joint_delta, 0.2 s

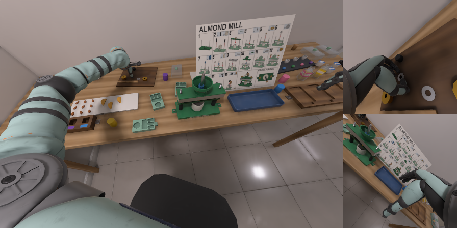R joints 97 109 -66 127 121 -70 43, 443 -293 241, 0 0 -100, 92 39 0, 81, tips 13 -10 103, 20 88 104, 5 89 105. L joints 70 64 -62 61 72 -68 79, 672 468 6, 0 1 -100, -80 -60 -1, 11, tips 15 -23 90, 14 -57 91, 5 -37 63. Torso joints 184. Base. Head 17 46. Camera 172 24 469, 51 21 -84, 29 -96 -6

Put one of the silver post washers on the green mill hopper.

Rt500500500i500500500m500500500 L500499500499501500499497t500499500i501505500m500500500 B500500500
